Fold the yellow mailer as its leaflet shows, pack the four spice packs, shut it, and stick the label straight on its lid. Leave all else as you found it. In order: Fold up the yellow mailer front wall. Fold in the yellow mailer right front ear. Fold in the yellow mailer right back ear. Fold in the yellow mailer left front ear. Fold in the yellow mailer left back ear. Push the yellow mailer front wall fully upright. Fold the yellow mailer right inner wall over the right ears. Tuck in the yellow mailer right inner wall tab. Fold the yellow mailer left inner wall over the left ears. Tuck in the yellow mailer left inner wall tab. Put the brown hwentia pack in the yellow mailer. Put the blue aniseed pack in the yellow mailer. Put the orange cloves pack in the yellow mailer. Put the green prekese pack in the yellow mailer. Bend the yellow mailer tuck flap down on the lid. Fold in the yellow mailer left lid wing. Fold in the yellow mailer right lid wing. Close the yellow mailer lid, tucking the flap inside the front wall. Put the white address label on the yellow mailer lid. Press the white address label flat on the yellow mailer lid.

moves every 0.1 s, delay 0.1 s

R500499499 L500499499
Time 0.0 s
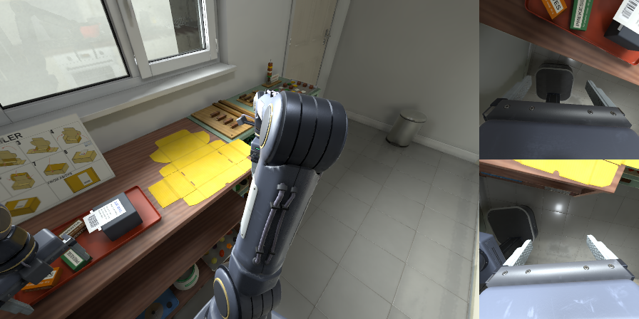C542 R525620377500600500547500588110e524534303 L403625289500600500548500588110e429541219 E438542

B501497498
B503490495
B505480489
B507470484
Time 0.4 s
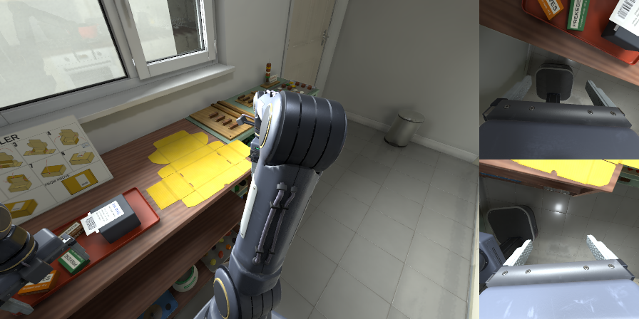C541 R525619377500600500547500588110e524535303 L403625289500600500548500588110e429541219 E438542

L502500501 B509460479
B511452474
B513445470
B514440467
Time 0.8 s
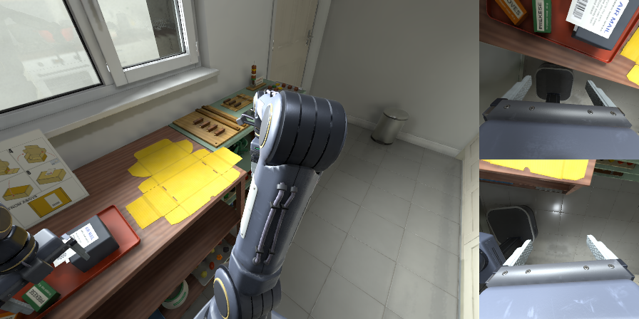C542 R525620377500600500547500588110e525535304 L403625289500600500548500588110e429541220 E438542

B514437466
B514433463
B515433463
B515435465
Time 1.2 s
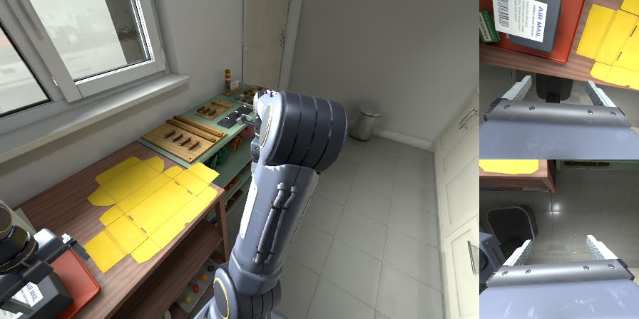C542 R525620377500600500547500588110e523534300 L403625289500600500548500588110e428541215 E438542

B514438467
B513440467
B512447471
B511453474
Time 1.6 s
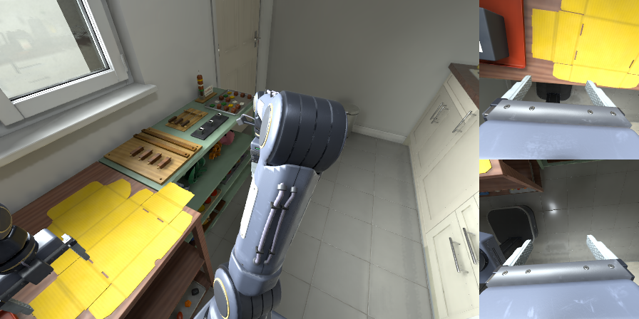C542 R525620377500600499547500588110e523534300 L403625289500600500548500588110e428541215 E438542

B509462479
B507470484
B505480489
B503490494
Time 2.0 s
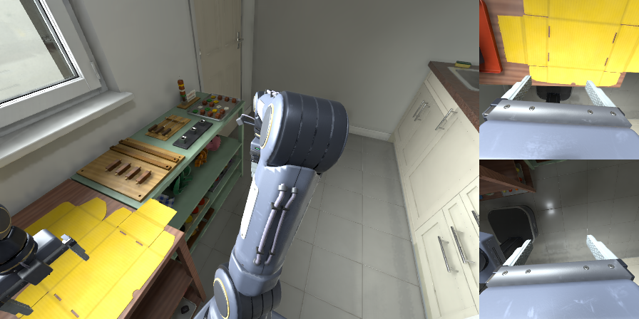C542 R525620376500600499547500588110e524534301 L403625288500600500548500588110e428541217 E438542

hold
hold
hold
hold
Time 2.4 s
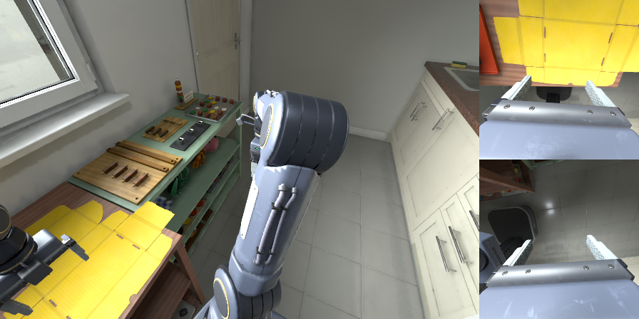C542 R525619377500600500547500588110e525534303 L403625289500600500548500588110e429541219 E438542

hold
hold
R501499498
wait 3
R500502499e500503500 L500502499e500503500
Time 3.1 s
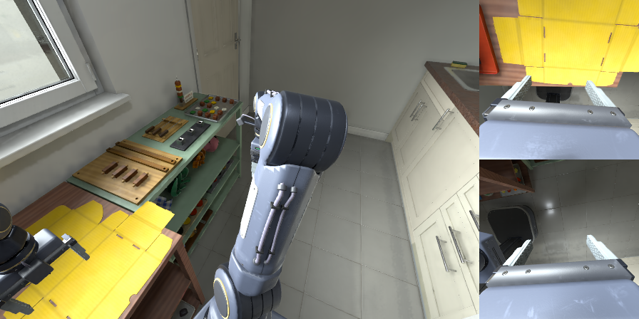C542 R525620377500600500547500588110e524534303 L403625289500600500548500588110e429541219 E438542

R500509499e500510500 L500509499e500510500
R500518499e499518501 L500518499e500518501
R500523498e499521501 L501524498e500522501
R501525498e499522501 L501526498e499522501
